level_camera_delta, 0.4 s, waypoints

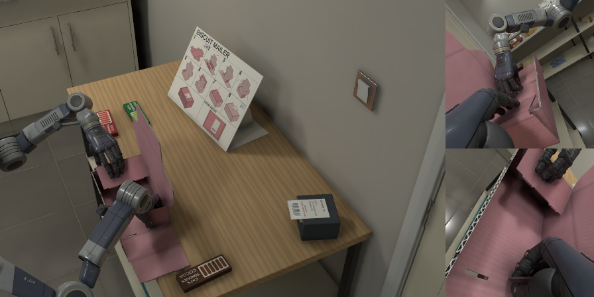R -224 1256 1112, 24 97 -8, -17 12 98, 6, tips 13 40 124, 20 52 121, 4 71 123, -12 73 122, -28 74 109. L -382 1209 1304, 17 94 -30, -57 35 75, 96, tips 16 4 125, 21 -105 125, 4 -110 125, -13 -107 121, -27 -100 104. Base. Camera 2092, 0 65 76, 100 0 0

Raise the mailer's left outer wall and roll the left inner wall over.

R501515497498500501494t503508498i500493497m500500501l500500500 L495501493496481493500t500507499i500500500m499504501r500500500l499496498 B500500500
